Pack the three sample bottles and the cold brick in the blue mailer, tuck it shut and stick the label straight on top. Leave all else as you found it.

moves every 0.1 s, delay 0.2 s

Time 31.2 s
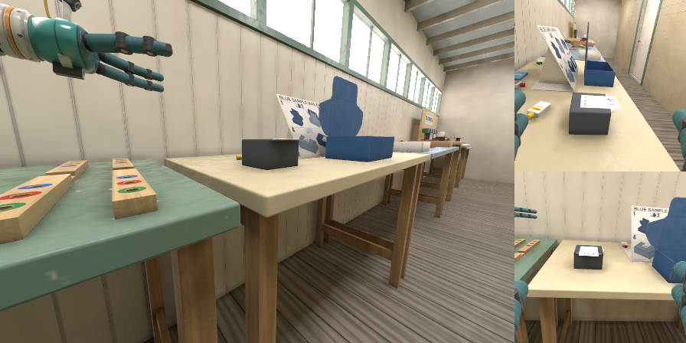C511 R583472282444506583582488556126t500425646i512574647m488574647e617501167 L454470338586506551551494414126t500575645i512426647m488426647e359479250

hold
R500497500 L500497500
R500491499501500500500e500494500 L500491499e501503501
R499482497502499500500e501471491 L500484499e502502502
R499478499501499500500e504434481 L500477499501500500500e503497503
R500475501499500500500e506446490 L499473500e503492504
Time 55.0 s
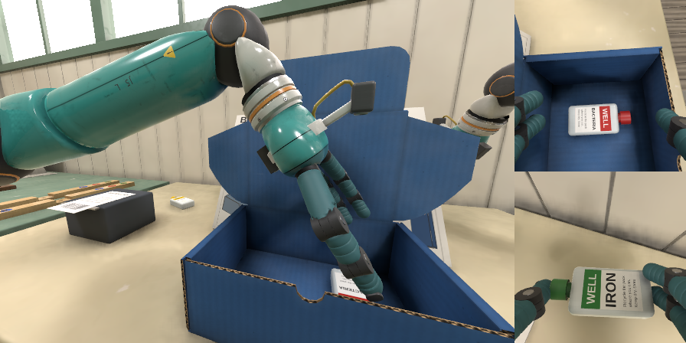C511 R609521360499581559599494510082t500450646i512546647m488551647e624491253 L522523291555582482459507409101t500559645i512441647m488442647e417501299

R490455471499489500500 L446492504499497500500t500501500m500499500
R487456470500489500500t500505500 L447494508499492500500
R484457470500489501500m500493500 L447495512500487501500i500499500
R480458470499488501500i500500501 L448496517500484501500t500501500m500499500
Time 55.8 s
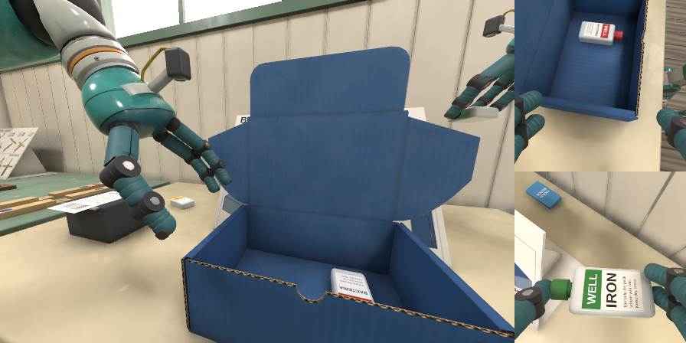C511 R597485334481581556591493541083t500450646i512547647m488552647e632473240 L477517301558582498487507401104t500561645i512440647m488441647e375490274

R466470471500489500500t500507500i500498500e497493507 L462504539500482501500t500501500i500498500m500498500
R463473472499489500500i500499500e496494510 L466505541500482501500t500501500
R461476473499489501500t500506500m500492500 L469506543500481500500t500502500i500498500m500498500
R459478474500488501500 L472507546501481500500
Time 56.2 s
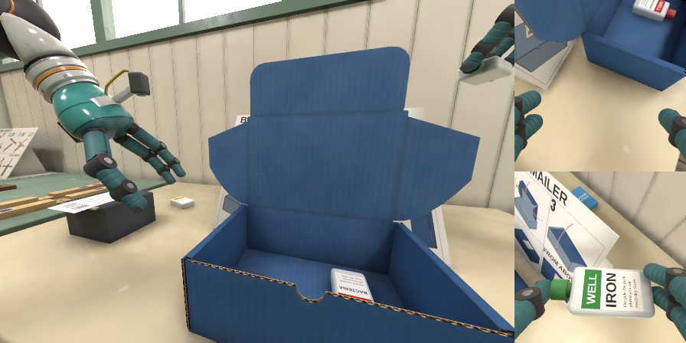C511 R583470321473581552583493555082t500450646i512546647m488551647e631469242 L459518318556582513514506401107t500562645i512439647m488439647e368485266

R456483474500488501500i500501500m500493500 L475509547500482500500t500502500i500498500m500498500
R454487475499489501500t500505500 L478509548500482500500
R453490477499489500500 L480510549501481501500t500501500
R453494478500489500500m500492500 L483511549501481501500m500499500
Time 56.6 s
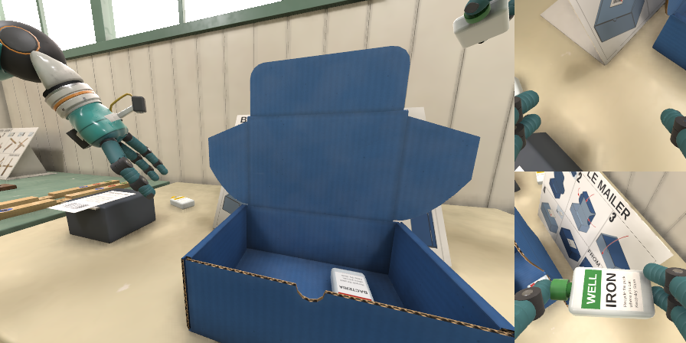C511 R564462309464581547573493568082t500450645i512547647m488552647e628465249 L448521339551582527541505409111t500564645i512437647m488437647e370488268

R452499478500489501500 L486512550501482500500t500501500i500499500m500499500
R451504479500489501500 L488514550501483500500m500499500
R450509481500489501500 L490515547501485501500
R451514484500489501500 L493513536501491501500
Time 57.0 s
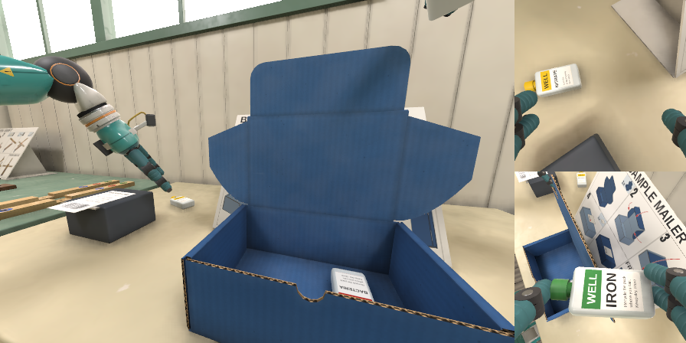C511 R543460300457581540561493579083t500450645i512547647m488552646e620463261 L441526361541582540564506423113t500566645i512436647m488436647e377492277

R453519485499489500500 L497511524
R455525487499489500500 L499506513
R457530490500489501500
R461536493500489501500
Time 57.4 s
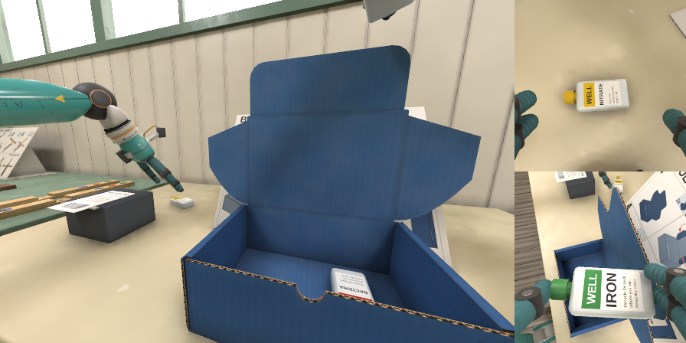C511 R522467292452581532547493588083t500450645i512547647m488551646e609465273 L438532375536582545572506430114t500566645i512435647m488435647e384495283

R466540496500489500500
R471544499500489500500
R475547503500490500500
R481550507500493500500
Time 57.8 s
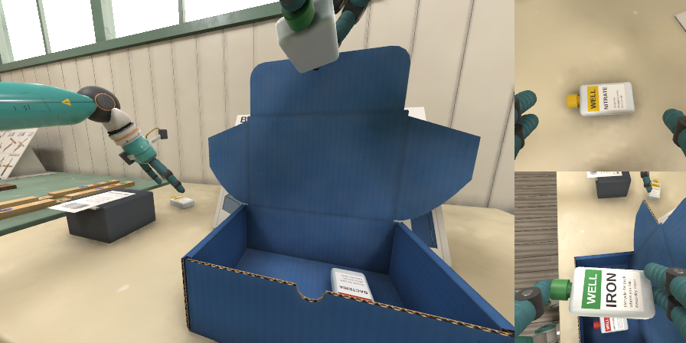C511 R505484289447581524532494595083t500450645i512547647m488551646e601476281 L438532375536582545572507431114t500566645i512435647m488435647e384495283

R488551512
R495550517501499500500
R500546519
R503536517
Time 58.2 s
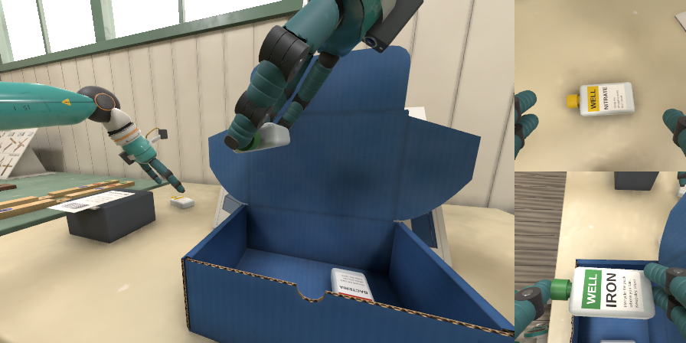C511 R498505293444581518523494597083t500450645i512547647m488551646e599492279 L438532375536582545572507431114t500566645i512435647m488435647e384495283

R503524513
R502512508
hold
hold
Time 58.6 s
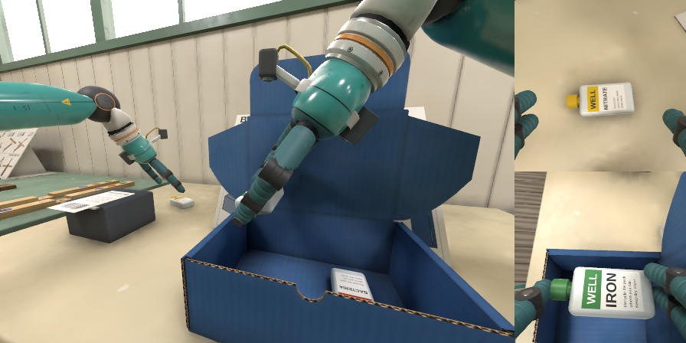C511 R498519299444581519523494597083t500450645i512547647m488551646e600499276 L438532375536582545572507431114t500566645i512435647m488435647e384495283

hold
hold
R502507499
R504516498 L501502501t500499500m500501500
R505526498 L504508504
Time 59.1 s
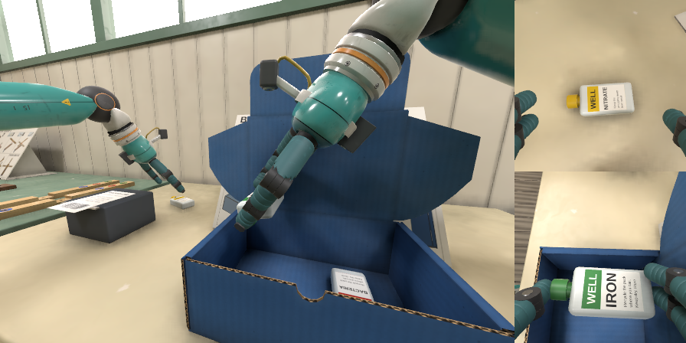C511 R499519300444581519523493597083t500450645i512547647m488551646e601499275 L438532375536582545572507431114t500566645i512435647m488435647e384495283

R504533499 L506515507m500500499
R503536499 L507519509t500495501i500503500m500502500
R501534499 L507519509t500497500m500503500
R500528500 L506517507t500496500i500504500m500504500
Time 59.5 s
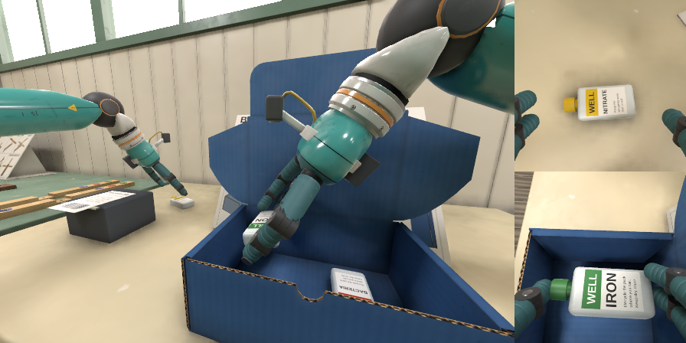C511 R500532299444581519523493597083t500450645i512547647m488551646e603506270 L440536377536582545572507430112t500565645i512435647m488436646e387498285

R500521500500499499500 L504515506t500498501i500502501m500504501
R500516500 L503513505t500499500i500502500m500503500
R500514500500500500500 L504512504t500498500i500504500m500503500
R501508500 L502508502t500499500i500501500m500502500
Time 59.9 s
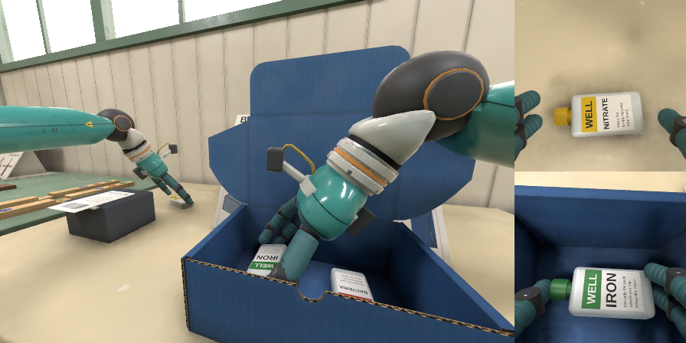C511 R500543299444581518522493597083t500450645i512547647m488551646e603511267 L442543381536582545572507431105t500561646i512439647m488440647e391501286

Lt500493501i500505501m500507501
Lt500501500i500500499m500501500
R500502500t500504500m500495500 Lt500496500i500504500m500504500
Rt500501500m500498500 Lt500492500i500507500m500506500
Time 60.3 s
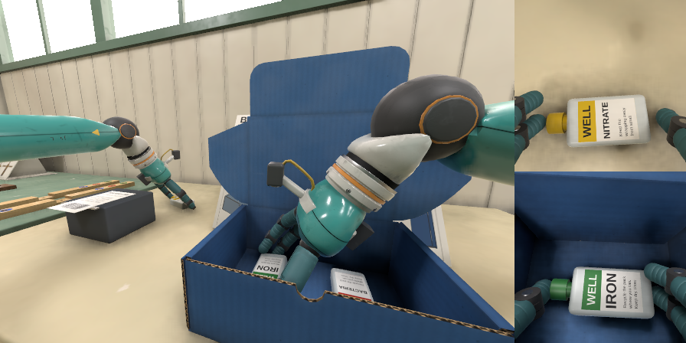C511 R500545299444580519523493597083t500450645i512547646m488551646e604512266 L443546381536582545572507431098t500558646i512442648m488444647e392501287

Rt500499500i500501500m500501500 Lt500486501i500510501m500511501
Rt500498500i500502500m500502500 Lt500487500i500510500m500511500
Rt500497500i500504500m500503500 Lt500489500i500509500m500510500
Rt500495500i500506500m500504500 Lt500489499i500507499m500512499
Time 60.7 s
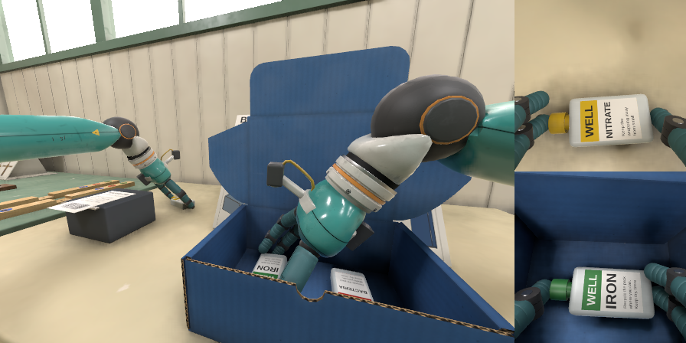C511 R500545299444580519523493597084t500449645i512547646m488553646e604512266 L443546381536582545572507431085t500551647i512450648m488449647e391501287

Rt500491500i500513500m500507500 Lt500489499i500506499m500514499
Rt500491500i500514500m500505500 Lt500488499i500506499m500516499
Ri500513500m500502500 Lm500516500
Rt500496499i500509500 Lt500493499i500500501m500513500
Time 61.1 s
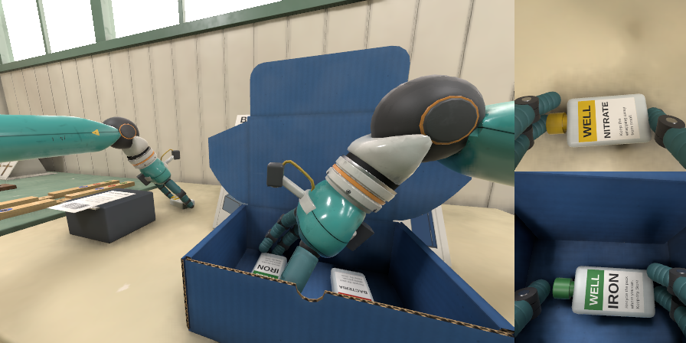C511 R500545299444580519523493597096t500443646i512553646m488558647e604513266 L443546381536582545572507431079t500549646i512458647m488448646e391501287

Ri500506500 Lt500495500i500496500m500511500
Rt500499499i500502500 Lt500497500i500495500m500510500
Rt500500499i500496500 Lt500498500i500495500m500509500
Rt500501500i500494500 Li500496500m500508500
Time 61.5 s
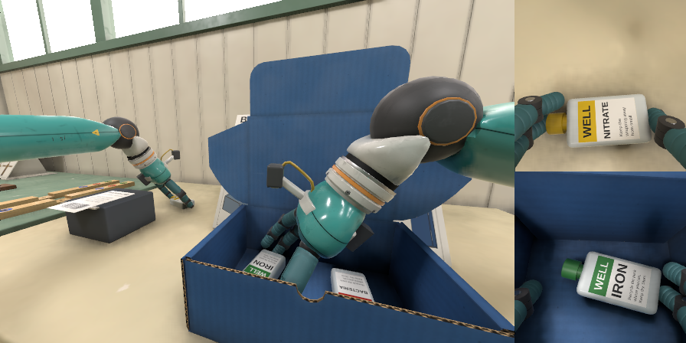C511 R500546299444581519523493597107t500438645i512565646m488559646e604513266 L443546381536582545572507431079t500550645i512459647m488448646e391501287

Ri500494500m500499500 Lt500498500i500497500m500507500
Rt500502500 Lm500506500
Rt500502500 Li500498500
hold
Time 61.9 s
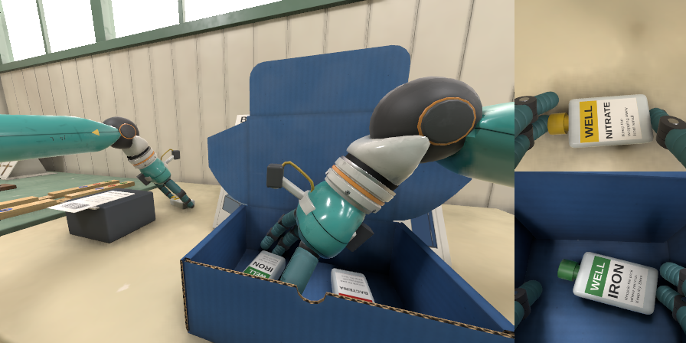C511 R500546299444581518523494597104t500439645i512560646m488559646e604513266 L443546381536582545572507431083t500551645i512454647m488449646e391501287

Rt500501500 Lm500505500
R500493500 L502495497m500506500
R500483500 L504486493t500495500i500501500m500507500
R500472500t500500501 L507478483500501500500t500494500i500502500
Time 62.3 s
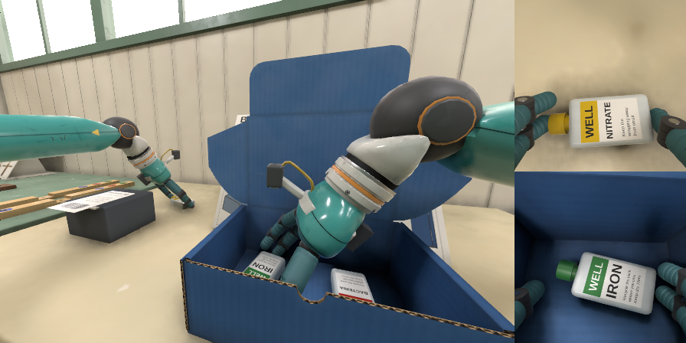C511 R500544299444581518523494597101t500441645i512559646m488558646e604512266 L444545381536582545572507431084t500552645i512453647m488449646e391501286

R500465500i500499500m500499500 L511475471500504500500
R498462499t500501500 L514475462499508500500m500508500
R496461498t500501500i500498500m500498500 L515475458499513500500e482492486
R494461496500501499500t500502500i500497500 L515477456499516500500t500495500m500507500
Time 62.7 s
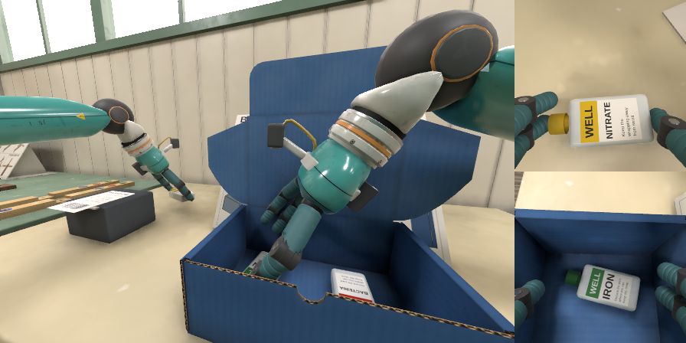C511 R500530299444581519523493597100t500441645i512558646m488558646e603505271 L448535369538582543567507426082t500551645i512455647m488449646e384497282

R492461494500502497500t500506501i500494501m500494501 L514480455499517499500t500496500i500499500
R492461492500502496500t500504500m500495500 L513481454500518499500m500506501
R495461491501503497500t500503500i500495500m500495500 L513484452499518500500
R498461491501503497500t500502500i500496500m500495500 L513485452499517500500
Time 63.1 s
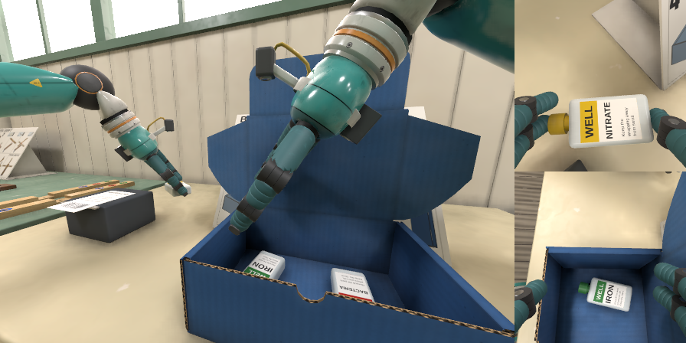C511 R498513297448583520525492597092t500445646i512554647m488554647e598494280 L454526349548582533548507412083t500551645i512454647m488449646e377493276

R501462491500502497500i500496500m500496500 L514486452499517499500
R505462490500502496500t500502500i500496500m500495500 L515488452499517499500t500495500m500508500
R509463490501502496500t500504500i500495500m500496500 L517490453499517500500i500501500
R513465490501502497500t500504500i500495500m500495500 L522491455499517500500t500494500
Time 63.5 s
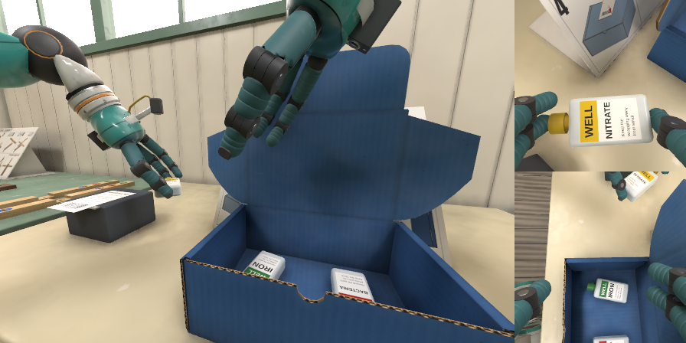C511 R498497293453585523528489595085t500447646i512549647m488549647e593480285 L459520328554582520524507403083t500551645i512454647m488449647e371489270

R518467490500502497500t500505500i500495500m500496500 L527493457499517500500
R523470491500502496500i500495500m500495500 L533495461500517499500
R527473493500502496500t500504500i500496500m500495500 L539497467500517500500
R531478494501502496500t500509500i500495500m500495500 L544499473499517500500t500496500m500507500
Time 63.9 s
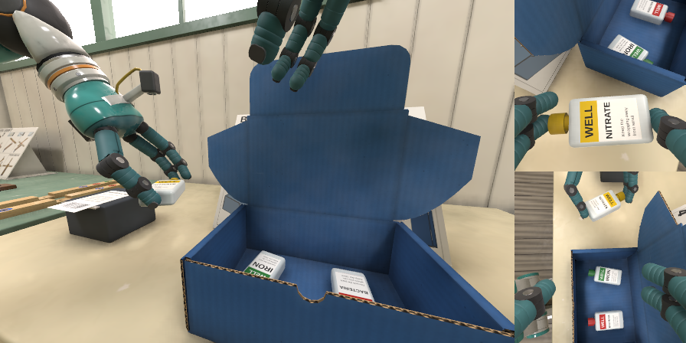C511 R506483289459587526531487594075t500452646i512544647m488544647e595468284 L470517308557582506500507400082t500551645i512455647m488449647e373489272

R535483495501502496500t500501500i500498500m500498500e529479478 L547500479499517500500i500499500
R537487497500502496500t500505500i500495500m500495500e533481473 L550501485499517500500
R537490498500502496500t500504500i500495500m500495500e531489473 L551500489500516500500m500506500
R538495500500502496500i500495500e528499475 L551501493500513500500
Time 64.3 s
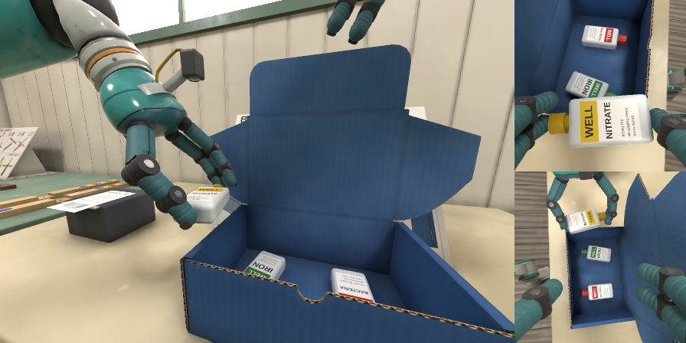C511 R521475286465589528533484593067t500456646i512540647m488540647e607460275 L490517298556582490474506404083t500551645i512454647m488449647e390496287

R539498501501502496500t500505500i500495500m500495500 L550503496500509500500
R539501503501502496500t500505500i500495500m500495500e528500468 L542505499500505499500m500507500
R539503504501503496500t500506500i500495500m500495500e530495460 L530504502
R538506505501503496500t500505500i500495500m500495500e525497461 L516504503
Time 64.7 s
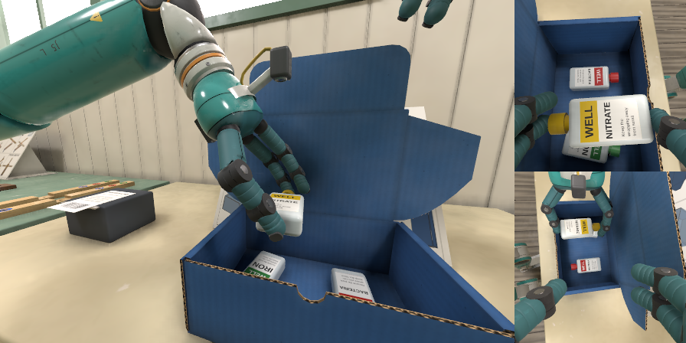C511 R538473287471591530535481592055t500462646i512534647m488534647e619459262 L511518295554582482460506409083t500551645i512454647m488449646e410499298

R537507506501502496500t500505500i500495500m500495500e522500464
R536510508500502496500t500505500i500495500m500495500 L501501500
R536511509501502496500t500506500i500495500m500495500 L500499500
R532511509501502496500t500506500i500495500m500495500
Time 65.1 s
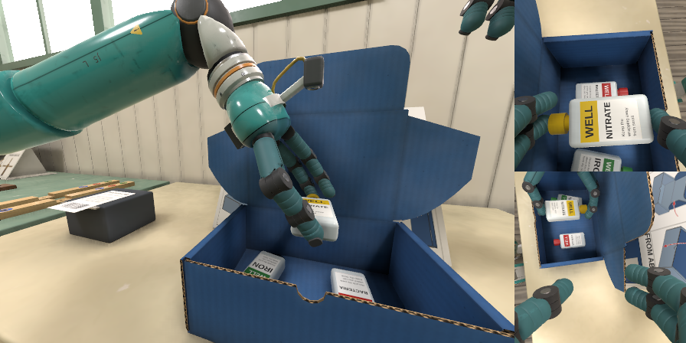C511 R554476290476592531537479590043t500468646i512529647m488529647e629459246 L515519296555582482460506409083t500551645i512454647m488449646e415499299

R524510508501502497500t500502500i500499500m500499500
R515507506t500506498i500496499m500496499
R506503503500501499500t500502500i500499500m500499500
Rt500505499i500496499m500497499
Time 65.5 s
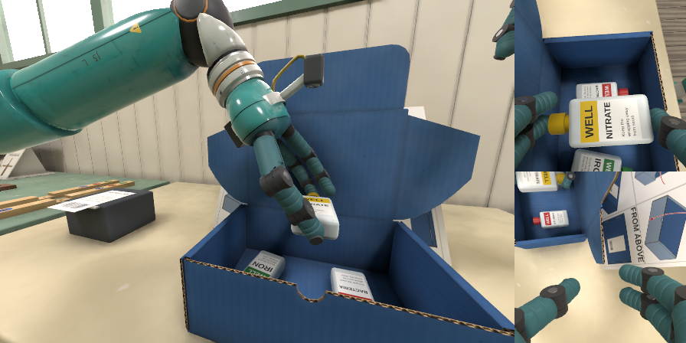C511 R565481293480592533538476589035t500473646i512525647m488525646e632459235 L515519296555582482460507409083t500551645i512454647m488449646e414499299

Rt500506499i500495499m500495499
Rt500499500i500501500m500501500
Rm500502501 L500504499
Rt500496501i500503501m500503501 L500512499
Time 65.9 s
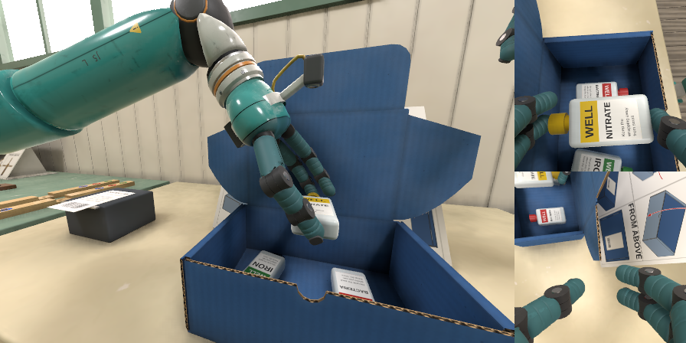C511 R566481293481593533539476589025t500479644i512521646m488521646e632459235 L515519296555582482460507409083t500551645i512454647m488449646e414499299

L500522499
L500529499
L500533500
L499534500
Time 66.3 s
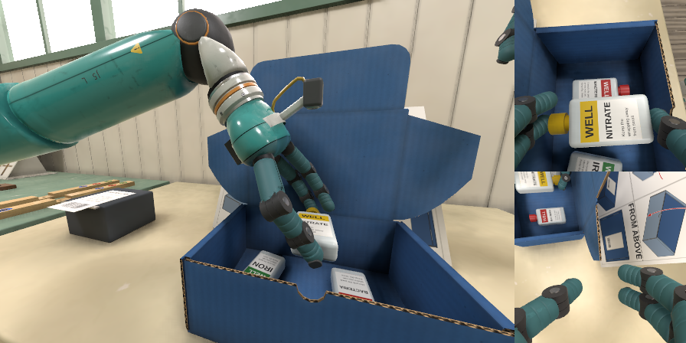C511 R566481293481593533539476589032t500475645i512524647m488524647e632459235 L516527295555582482460507409083t500551645i512454647m488449646e413504297

L499529500
L500522500
L500517500
L500515500m500506500
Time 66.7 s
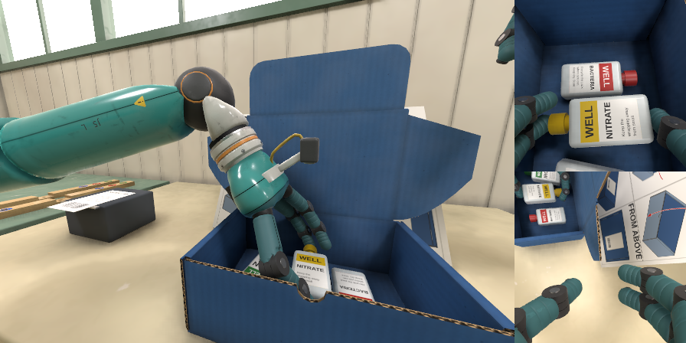C511 R566481293481593533539476589032t500475645i512524647m488524647e632459235 L516540296555582482460507409083t500551645i512454647m488449646e412511294

L500510500t500498500m500503500
Lt500501500m500499500
L500500500500500501500t500502500i500498500m500498500
Lt500503500i500496500m500497500
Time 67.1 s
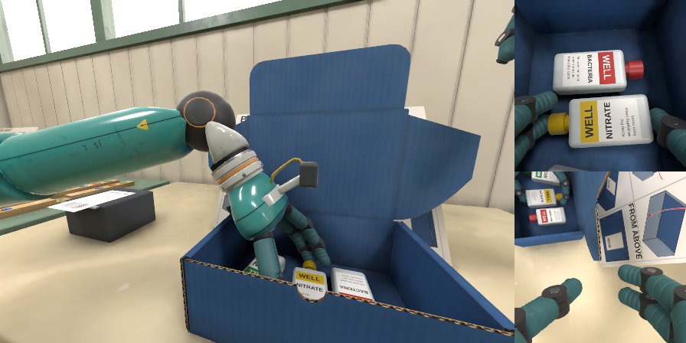C511 R566481293481593533539476589032t500475645i512524647m488524647e632459235 L516544296555582482460507409084t500552645i512454647m488449646e411513292

Lt500504500i500495500m500496500
Lt500507500i500489500m500493500
Lt500505500i500491500m500495500
Lm500497500
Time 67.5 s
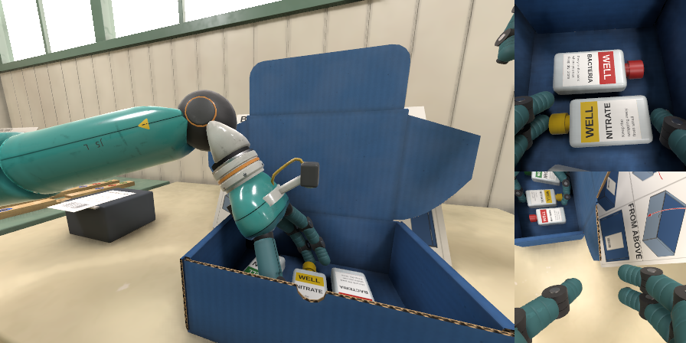C511 R566481293481593533539476589032t500475645i512524647m488524647e632459235 L516544296554582482460506409093t500556645i512449647m488445646e412512293

hold
hold
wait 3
L500489500
L500477500
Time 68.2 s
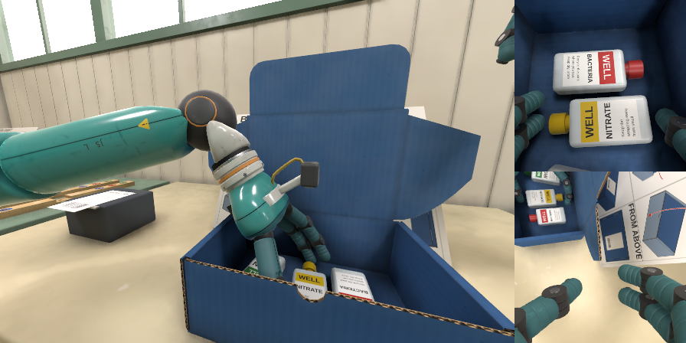C511 R566481293481593533539476589032t500475645i512524647m488524647e632459235 L516544296554582482460506409100t500559645i512442647m488442647e412512293

L500467500
L499462500
L497459498500498500500
L492458496500496499500t500499500m500501500
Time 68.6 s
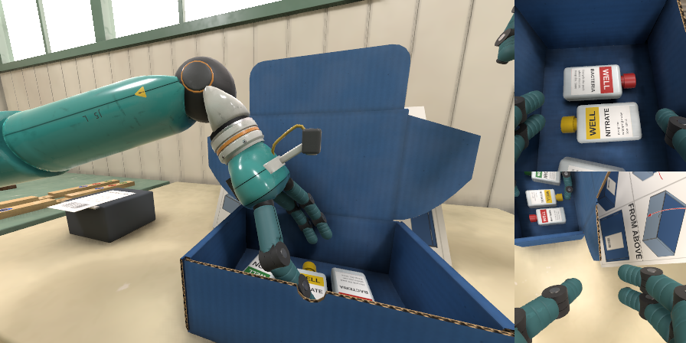C511 R566481293481593533539476589032t500475645i512524647m488524647e632459235 L515531296554582482460506409100t500559645i512442647m488442647e413506296

L481459493500493499500
L469461491499490499500t500498500i500501500m500502500
L460466494499489499500
L455472499499488499500t500500501i500499500m500501500
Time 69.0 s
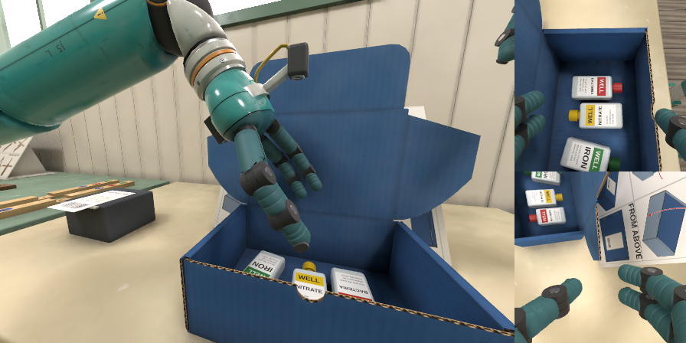C511 R566481293481593533539476589032t500475645i512524647m488524647e632459235 L507513293557581488470507405099t500558645i512442647m488443646e406496297

L452477506499488499500t500496501i500502500m500503501
L452481512499489500500t500499500m500502500
L452486519499489500500t500497500i500503500m500503500
L454489525499489499500t500500499m500501500
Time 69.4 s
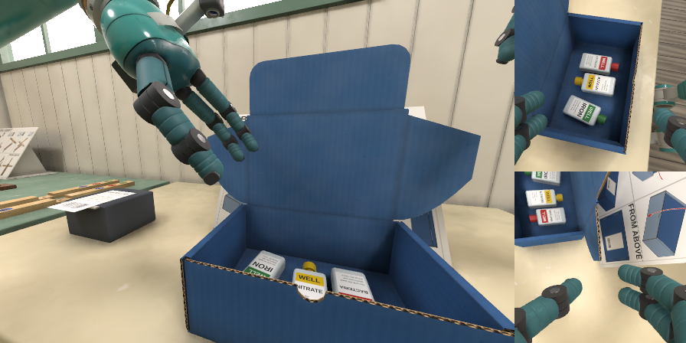C511 R566481293481593533539476589032t500475645i512524647m488524647e632459235 L487503296559581498488506401095t500556646i512444647m488445647e386488287

L455492529499488499500t500498500i500502500m500502500
L457495532499488500500t500499500m500501500
L459498534499488500500t500498500i500502500m500503500
L461500536500488500500t500501500i500499500m500500499
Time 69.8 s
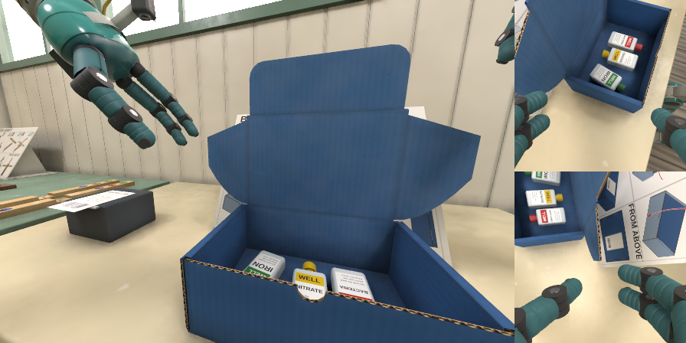C511 R566481293481593533539476589032t500475645i512524647m488524647e632459235 L467499308560580507505505400091t500555645i512446647m488447647e372483273

L462501537500488500500t500497500i500503500m500503500
L462502538500488500500t500501500i500501500m500501500
L462505538500488500500t500499500m500499500
L463506538500488500500m500500501
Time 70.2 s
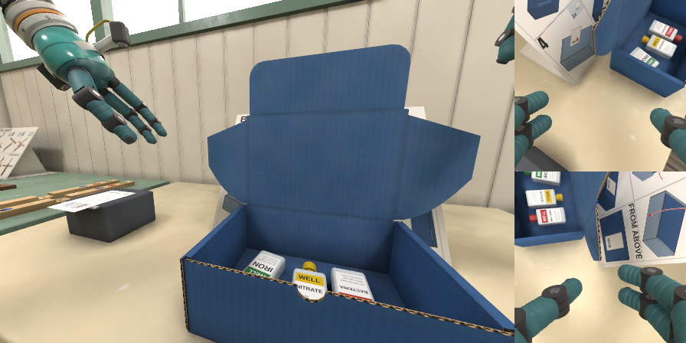C511 R566481293481593533539476589032t500475645i512524647m488524647e632459235 L451499325558580517523504403088t500553645i512447647m488449646e368482266

L463507537500488500500i500501500m500499500
L462509536500488499500i500501500m500501500
L460511534500488499500t500496500i500503500m500504500
L459512532500488500500t500498500i500502500m500501500
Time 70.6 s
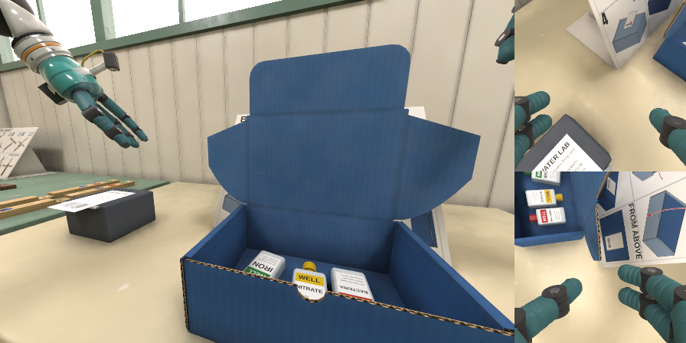C511 R566481293481593533539476589032t500475645i512524647m488524647e632459235 L434502342555579526540502408089t500553645i512448647m488448647e368482266

L457513528500488500500t500496500i500503500m500502500
L455515523500488500500t500499500i500501500
L453516514500488500500t500498500i500502500m500503500
L452517506500488500500t500501500i500501500m500501500
